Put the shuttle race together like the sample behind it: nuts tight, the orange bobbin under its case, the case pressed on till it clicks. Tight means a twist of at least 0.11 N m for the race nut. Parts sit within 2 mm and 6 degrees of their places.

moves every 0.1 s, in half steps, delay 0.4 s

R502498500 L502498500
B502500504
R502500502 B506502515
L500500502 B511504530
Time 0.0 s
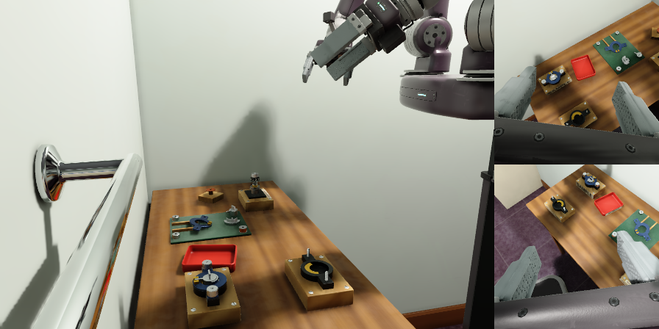C514 R553503493465564432408492539094e606406530 L535496412426563521543522587094e609402423

B517506544
B522507557
B525509566
B527510573
B528510574
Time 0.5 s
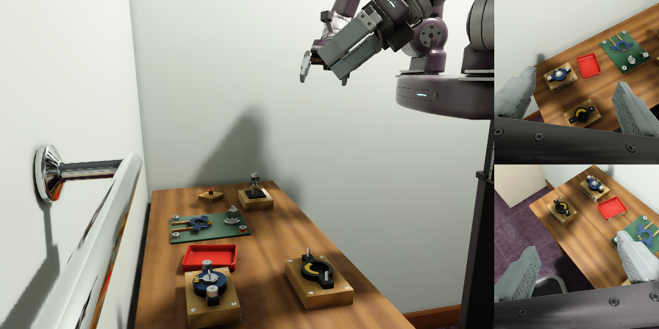C514 R550503488469564430406492533094e601406528 L536496405424563517538522590094e609402422

B528510575
B527510571
B524509564
B520507553
B515505541
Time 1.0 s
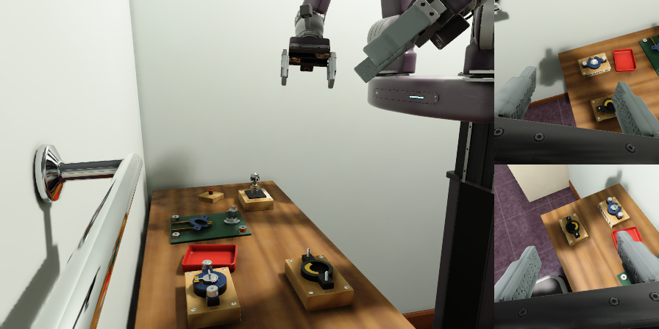C514 R536503460488564424401492509094e577406513 L543496377423563498515522597094e610402411

B510503526
hold
hold
hold
R500504502 L500502502 B500500501
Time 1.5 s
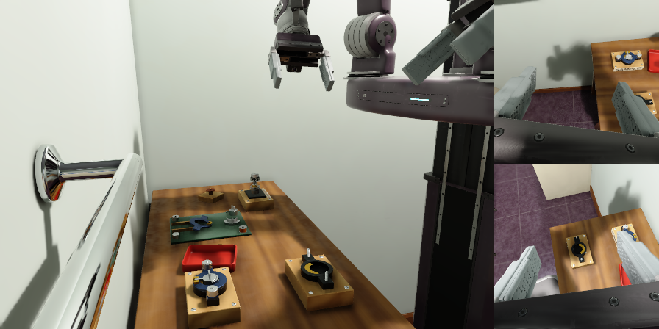C514 R531504435503564424401492489094e560406495 L555497355425563482495521598094e614402403

R500518500e498518500 L500518500e500518498
R500534498e500534500 L500534500e500534500
R500546500e498544500 L500546500e498546498
R500548502e494546498 L500550502e496546494
R502548502e496548498 L502548502e498548494
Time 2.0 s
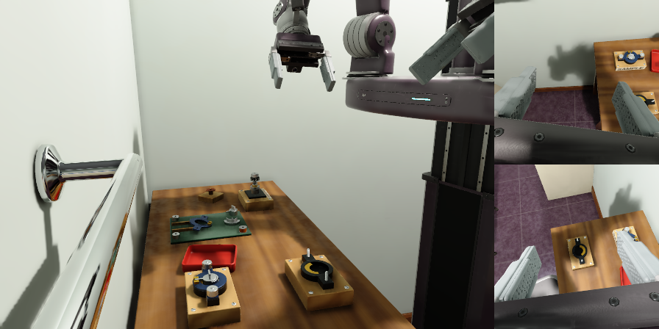C514 R532504435504564423401492488094e558406493 L556497355425563481494522597094e614402402

R502538502e506542502 L502538502e502542504
R500520502e512528507 L502520502e505530512
hold
hold
R502500502
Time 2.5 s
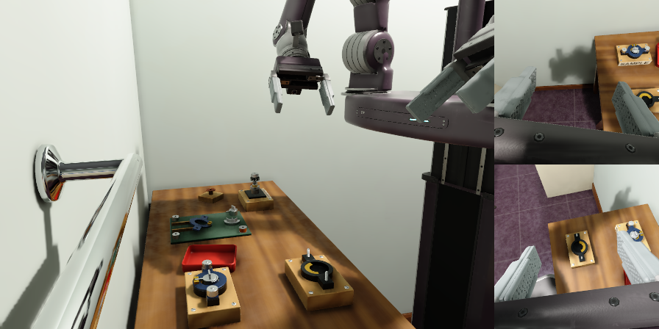C514 R531517434504564424401492488094e557417492 L556509355425563481494522597094e614413400

hold
hold
R498504504502500498500
R493514512506502496491
R483532523516502491500
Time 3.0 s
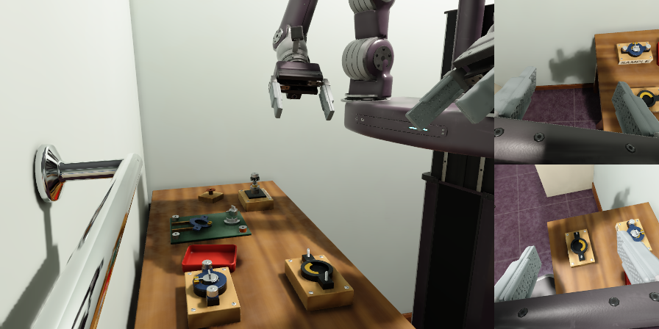C514 R531518435504564423401492488094e559421493 L556511355425563481494522597094e614417402

R470550537527504485489
R458568550535504482500
R449584560541506482489
R447592566547504484500
R445592570549504488490
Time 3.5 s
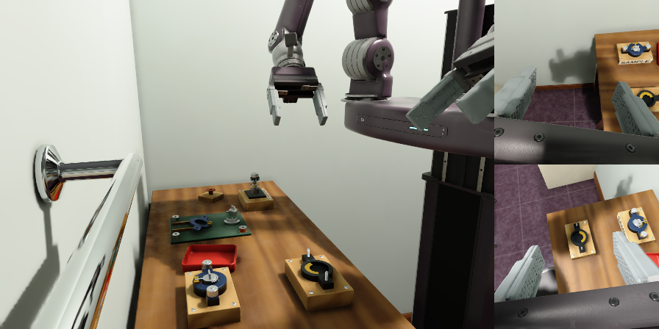C514 R529523438507570429401498489075e556422492 L556511355425563481494522597094e614417402

R443592570546502496500
R441592571544502502490
R441590569540502506500
R441590567536502510500
R443592564531502513500
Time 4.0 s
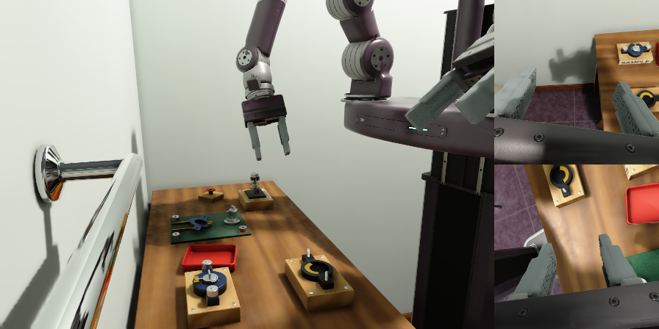C514 R516545454517590459402517495053e537431488 L556511355425563481494522597094e614417402

R443592562527502517500
R450584554523502519500
R458574544515502519497
R469556533509504514500
R481536521506504510500
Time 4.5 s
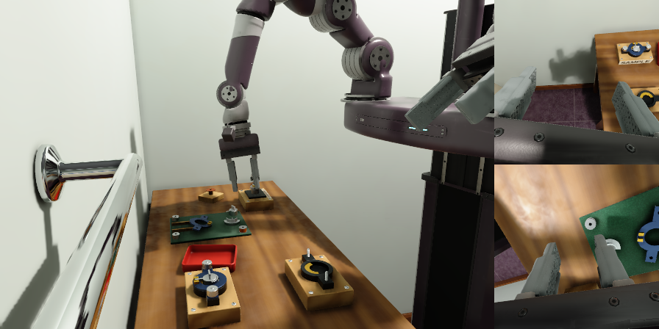C514 R500569471512599489401512501043e520447485 L556511355425563481494522597094e614417402

R491516512
hold
R500500500
hold
hold
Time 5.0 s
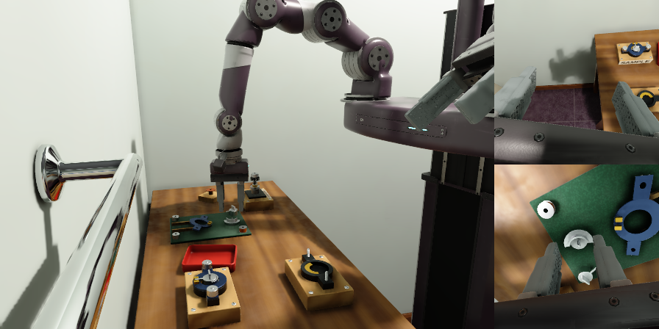C514 R491585480501600499400501504040e512462486 L556511355425563481494522597094e614417402

R502500504500498500500
R502504508
R502516510500498500500
R502526508
R504528504
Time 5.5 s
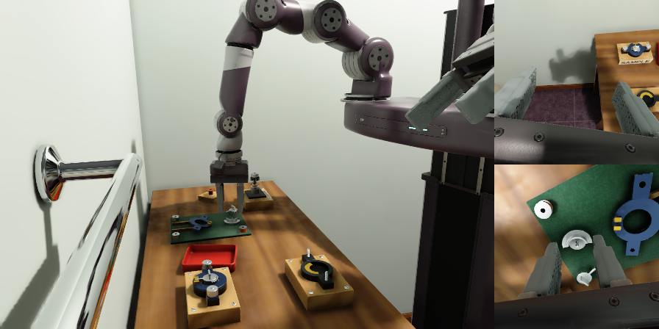C514 R491585480500600500400500504040e512462486 L556511355425563481494522597094e614417402

R504522502
R502512500
hold
hold
R502498502500500502483
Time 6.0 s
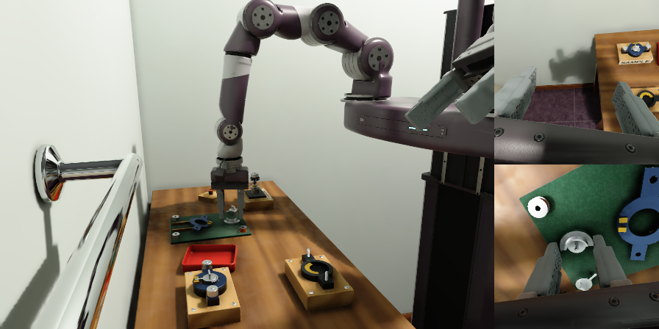C514 R491590482501600500400501503040e510467486 L556511355425563481494522597094e614417402

hold
hold
hold
R502498500500500500492
hold
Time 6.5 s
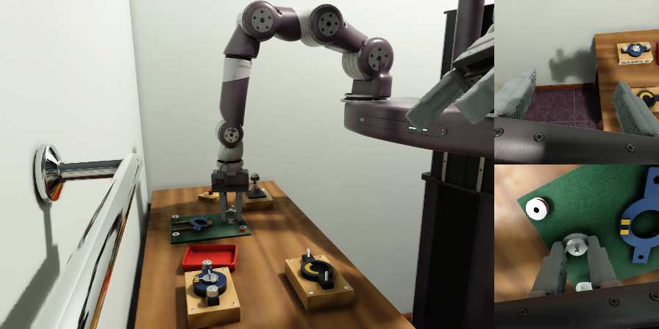C514 R491592482500600500400500503028e510468486 L556511355425563481494522597094e614417402

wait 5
R502496502
hold
hold
R500496500
R500486500
R504472496500498500500
R515452479500494500500
R528438453500484502500
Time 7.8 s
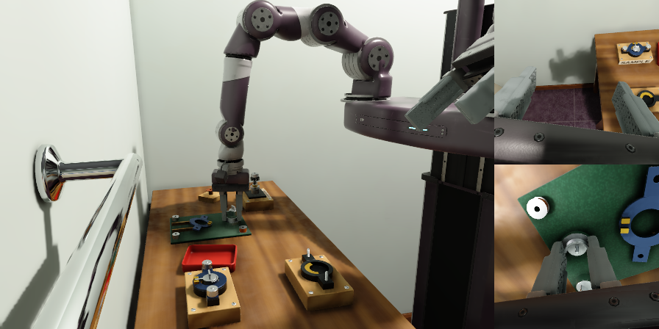C514 R491591482500600500400500503028e510468486 L556511355425563481494522597094e614417402

R545448424500462504500
R559466401498438506500
R565478387498420508500
R567484383498412508500
R569486385498408508500
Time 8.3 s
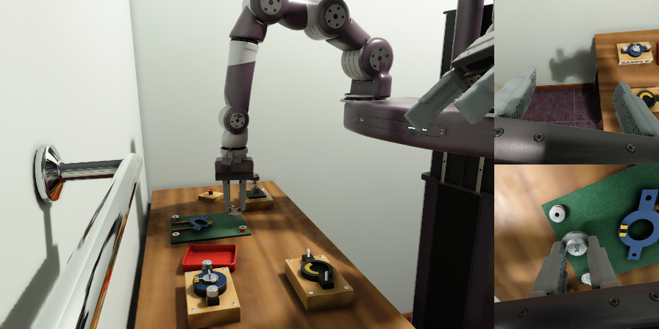C514 R495581476498600500400498495028e514459483 L555511355425563481494522597094e614417402

R571486385498408508500
R573488387500408504500
R575488387504408500500
R575490387508410496500
R573490391510416494500
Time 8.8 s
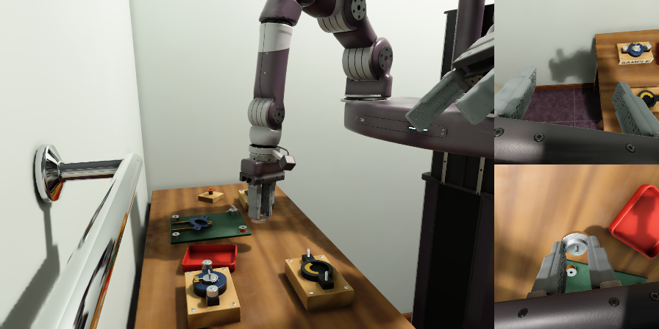C514 R511576446493600496431492428028e529453463 L556511355425563481494522597094e614417402

R566496403510434492500
R556502418508456492500
R536512446504478496500
R519518473500492498500 L500498504
R508512492
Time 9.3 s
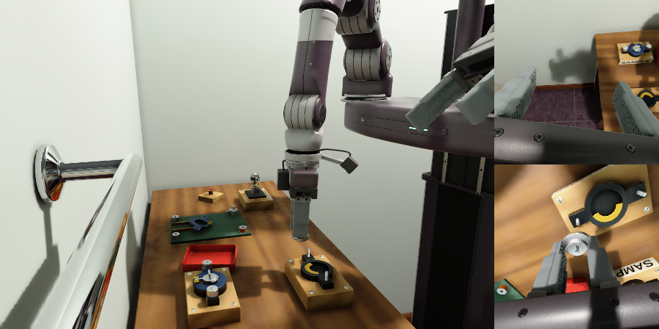C514 R528573417497600498501498400028e545454446 L556511355425563481494522597094e614417402

hold
hold
hold
R500500502
R498500504500498500500
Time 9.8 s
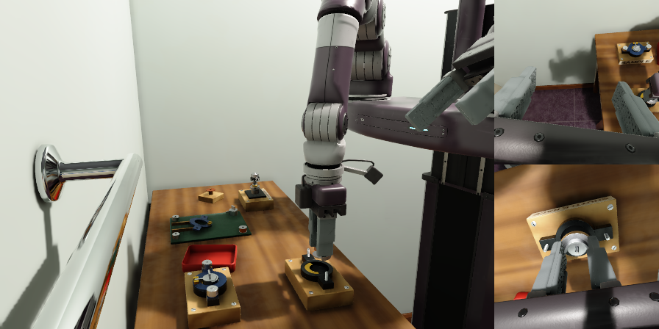C514 R534576407500600501516501401028e551460438 L555511355425563481494522597094e614417402

R496502506
R496506504500498500500
R498510504
R500510502
R502508502
R502510502
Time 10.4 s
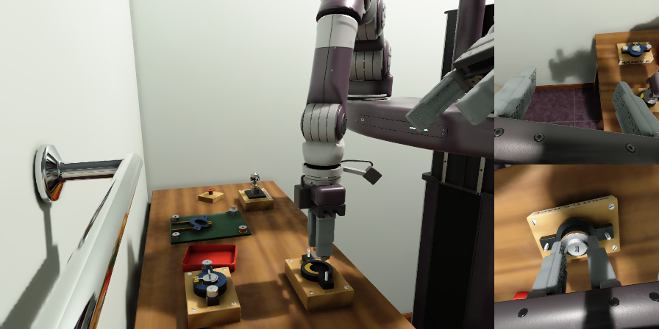C514 R534576407500600501517501401028e550460438 L556511355425563481494522597094e614417402

R502510502
R502510502
R500510502
R500510502
R500510502
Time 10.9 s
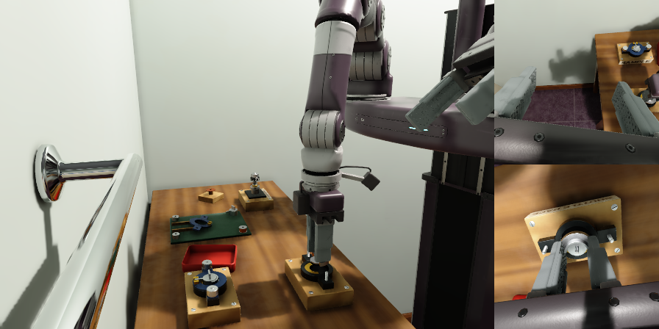C514 R534579407500600501517501402028e550463438 L556511355425563481494522597094e614417402

R502510504
R502510504
R502508502
hold
R500500502
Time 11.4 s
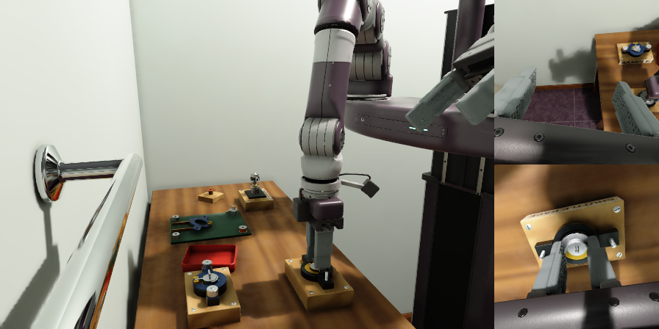C514 R534583407500600501517501402028e549466437 L556511355425563481494522597094e614417402

hold
hold
hold
hold
R502500502500500500510
R502500502500500500507
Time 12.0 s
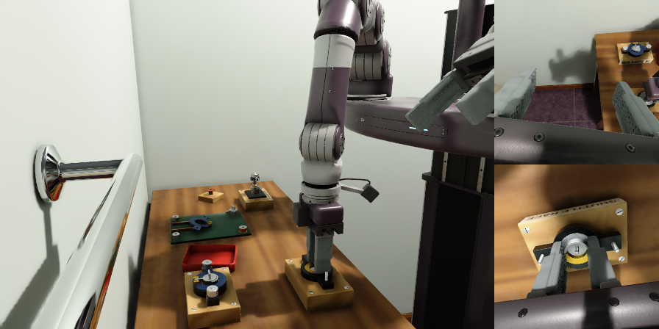C514 R534585407500600501517501402028e549467436 L556511355425563481494522597094e614417402

hold
hold
hold
hold
R500486504
R496474508
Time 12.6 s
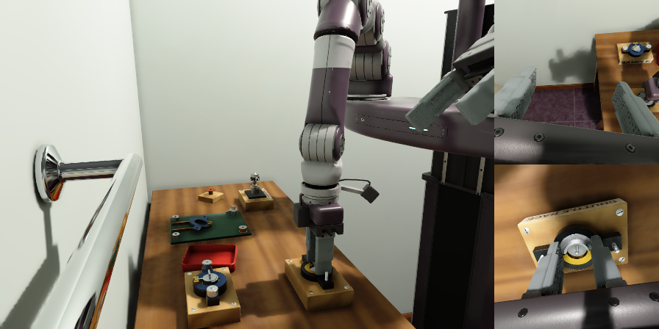C514 R534585407500600501517501402035e549467436 L556511355425563481494522597094e614417402

R481462523498500502500
R466460543496502504500
R445470566492504506500
R430484583488508507500
R420494592488510509500
R420498594489512512497
R422500595493514512500
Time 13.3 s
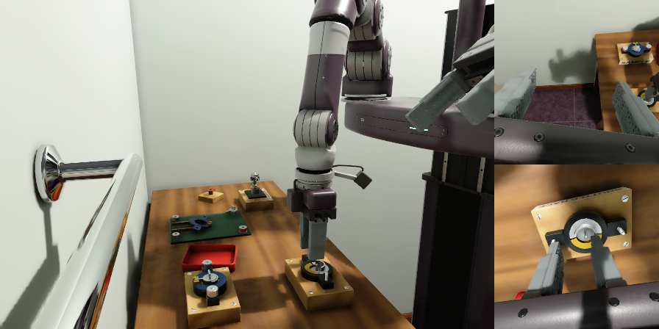C514 R530578412499600499517499401035e547460440 L556511355425563482494522597094e614417402

R420502596498514510500
R419504598502514504500e437502559 Le500500502
R419504600504514500500
R419504600506514494500
R421506603508514492500
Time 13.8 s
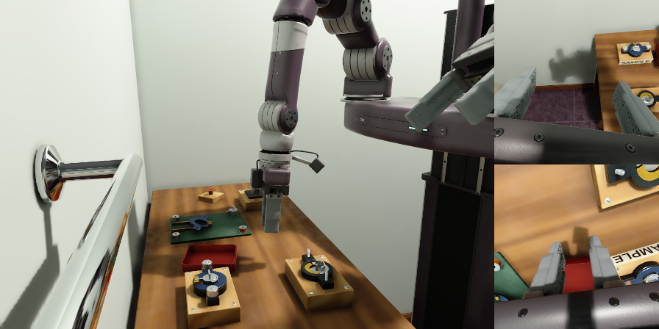C514 R511577434490599490508491401032e533455456 L555511355425563482494522597094e614417402

R425508603509514488500
R429510599509512486497
R440518583509510488500
R451528566506506492500
R472530539
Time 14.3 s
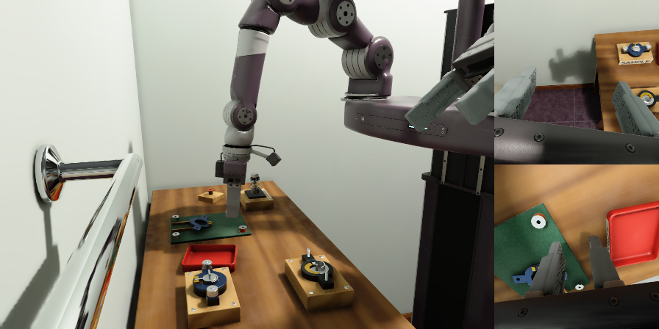C514 R491578460491599495496494400032e519457473 L555511355425563481494522597094e614417402

R489524518
R498514504
R500504500
R502500500
hold
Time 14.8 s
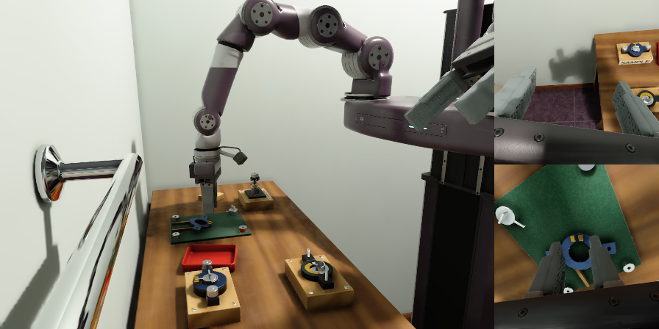C514 R477584478500600500488500401032e509466486 L555511355425563481494522597094e614417402

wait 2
R500498500500500502500
R500500500498500506500
R498500500497500514500
R496502500495500520500
R496504498495500524500
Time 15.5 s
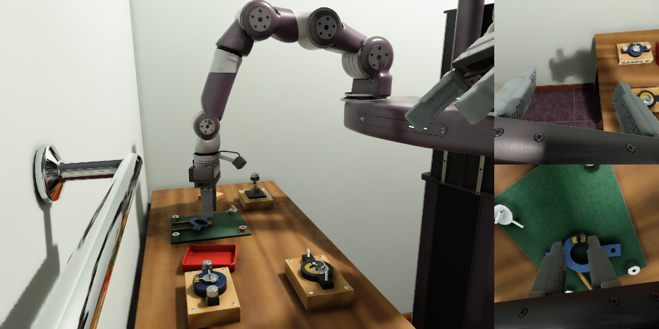C514 R477586479500600500489500401029e509468486 L555511355425563481494522597094e614417402

R496506498495500524500
R496512498495500520500e518516503 Le500500498
R500520498495500512500e526530507 Le500500496
R502522500498500506500
R504518500500500502500
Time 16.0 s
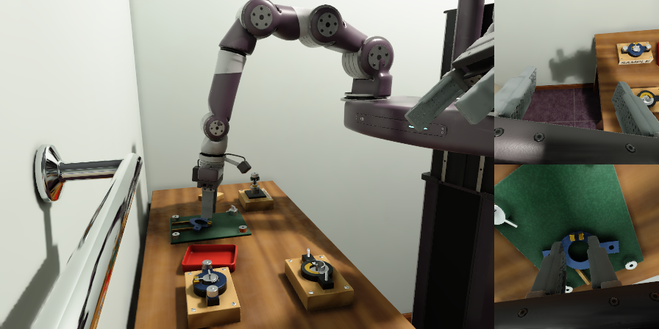C514 R476587479487599498489496401029e510466486 L555511355425563481494522597094e614417402

R502512502
hold
R502498502
R504498500500500500471
hold
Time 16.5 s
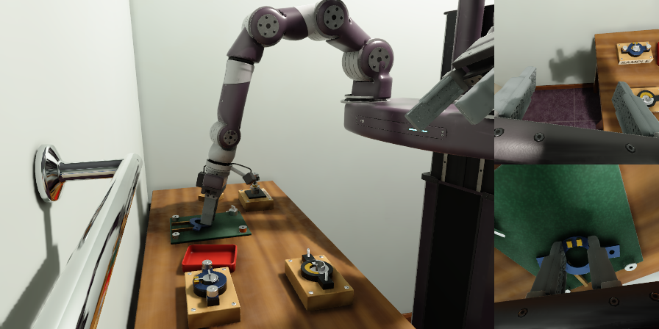C514 R475591478477597495489492401029e513472487 L556511355425563481494522597094e614417402

hold
hold
hold
hold
R502484500
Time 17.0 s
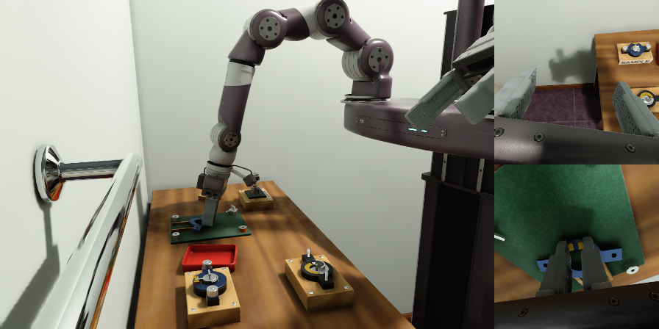C514 R475592478477597495489492401017e514473487 L555511355425563481494522597094e614417402

R504470496500498500500
R519452481502488492500
R536442460507472482500
R553452438511442474500
R561470427513414473500
R559484429513398479500
R555490434511394488500
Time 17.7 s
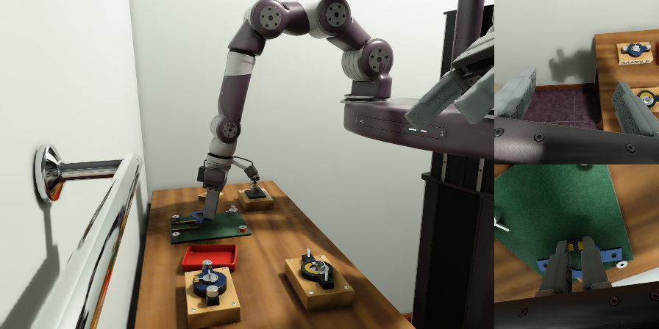C514 R478585476481598495495494400017e515467486 L555511355425563481494522597094e614417402

R551492436504392494500
R551492434500390498500
R551492436500390498500
R551492436500392500500
R549492434498392500500
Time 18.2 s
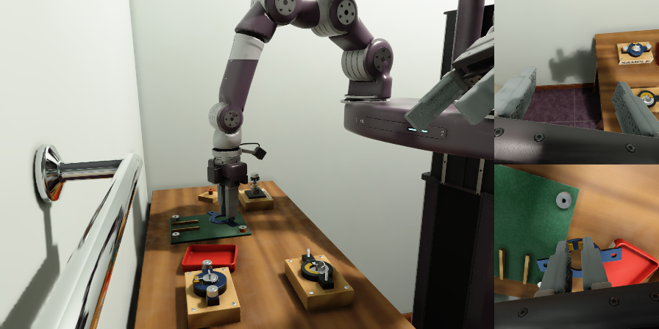C514 R492579458500600500569500427017e520461473 L555511355425563481494522597094e614417402

R549492436498394498500
R549492436498392498500
R549492436498392500500
R549492436498392500500
R549492436498392500500
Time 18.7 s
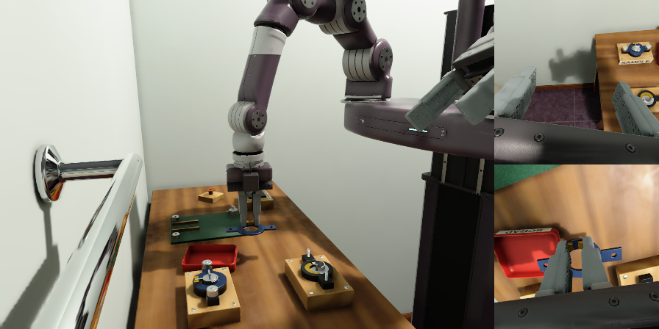C514 R504578440501600501598499518017e528459461 L556511355425563481494522597094e614417402

R549492436498394500500
R551492432498396500500
R555496430500412500500
R555502432500434498500
R538510452498462498500
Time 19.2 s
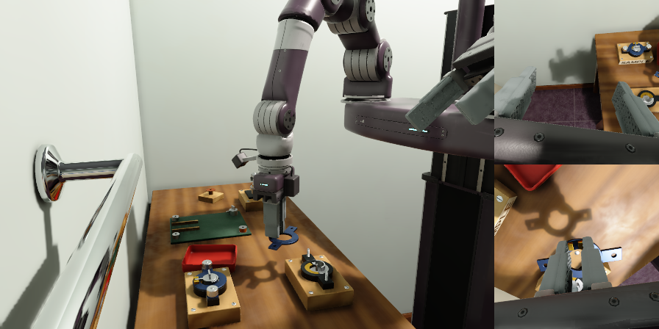C514 R516576423500600501539499592017e538459451 L556511355425563481494522597094e614417402

R521518475498484500500
R506512492
hold
hold
hold
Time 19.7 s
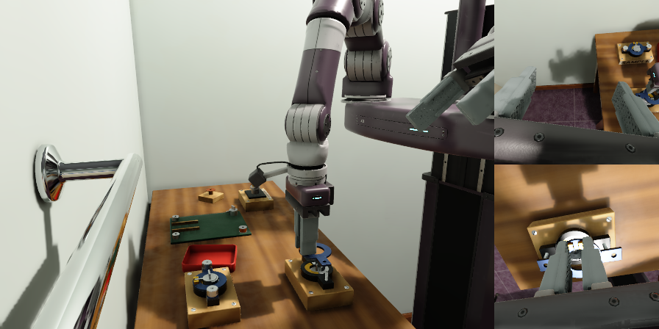C514 R528577407501600501479499598017e547463441 L556511354425563481494522597094e614417402

R502498502
hold
R502500502
R502504502
R502508502
R502508502
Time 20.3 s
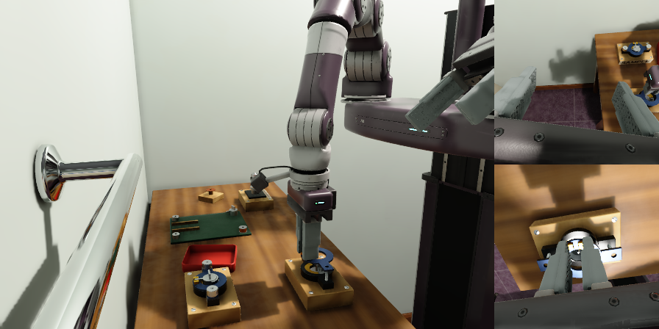C514 R528578406500600501479499598017e548465440 L556511355425563481494522597094e614417402

R502508502
R502510504
R502510504
R502510504
R502510502
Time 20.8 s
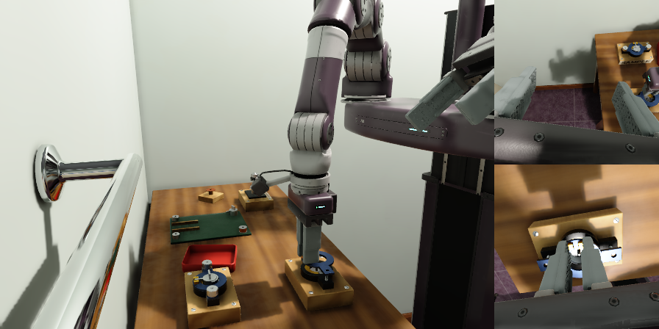C514 R529580406500600501479499598017e548466440 L556511355425563481494522597094e614417402

R502510502500500498500
R502508502
hold
hold
R500498502
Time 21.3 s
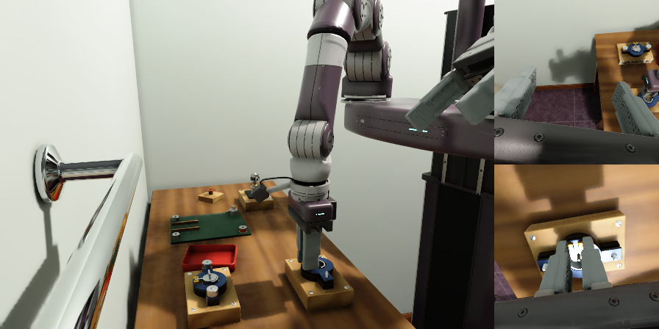C514 R529583406500600501479499598017e547469439 L556511355425563481494522597094e614417402

hold
hold
hold
hold
hold
R502498502500500500510
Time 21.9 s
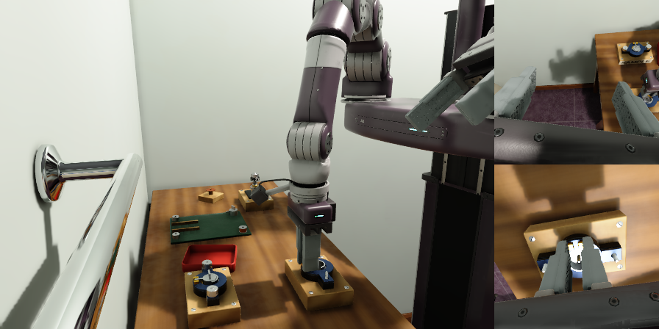C514 R529584406501600501479499598017e547470439 L556511355425563481494522597094e614417402

R502498502500500500507
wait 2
R500492504
R498478506
R481466515498502502500
R457458532494506504500
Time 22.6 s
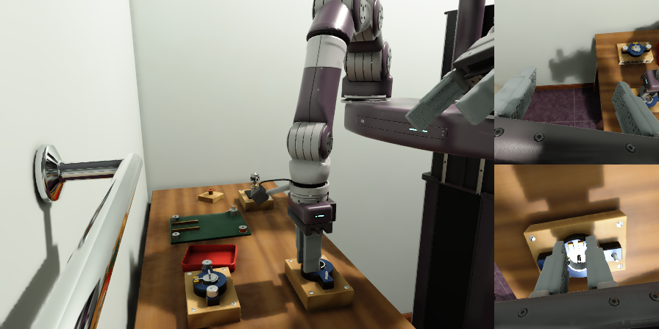C514 R529584406501600501479499598024e547470439 L556511355425563481494522597094e614417402

R428466551486516509500
R405480568479528515500
R393492575475538521503
R386496577471544523500
R386498579475546523500
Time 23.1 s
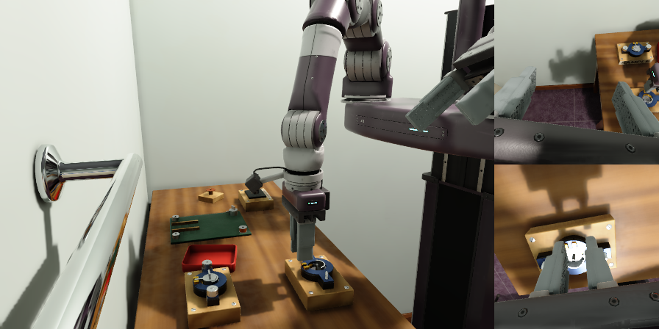C514 R524578409500600499481501598024e545464443 L556511354425563482494522597094e614417402

R386500583481548517500e463516570 Le500500498
R388502587492548506500
R390508593502548490500
R394512595511548476500
R398516593515546469500
